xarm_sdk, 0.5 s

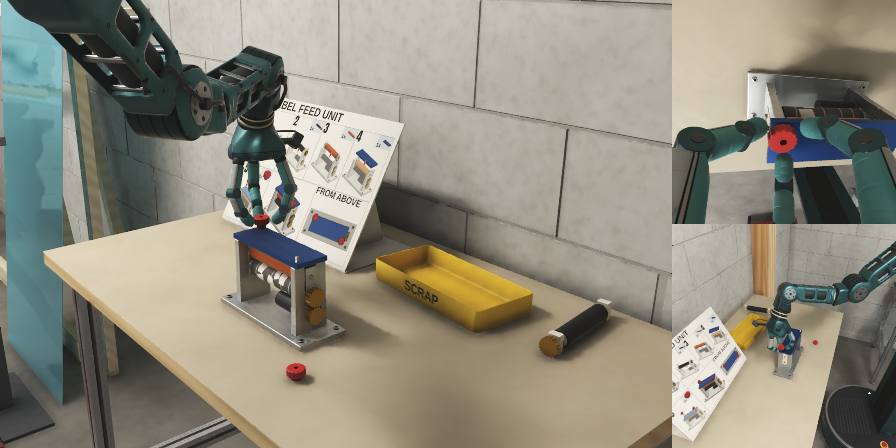R 586 167 153, -13 -16 -98, -61 -77 20, 35, tips 0 -26 152, 23 13 153, -22 13 152. Base. Camera -297 -622 552, 77 55 -33, 58 -81 0
arm.set_servo_cartesian([585.9, 166.9, 153.0, 168.2, 0.1, -38.2])
arm.set_gripper_position(200)
arm.move_thumb(0.0, -26.0, 152.4)
arm.move_index(22.5, 13.0, 152.9)
arm.move_middle(-21.7, 12.5, 152.4)
base.move(0.0, 0.0, 0.0)

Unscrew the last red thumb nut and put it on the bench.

arm.set_servo_cartesian([586.5, 166.5, 152.0, 168.5, -0.2, -62.6])
arm.move_index(21.9, 13.0, 152.4)
arm.move_middle(-21.3, 12.5, 152.0)
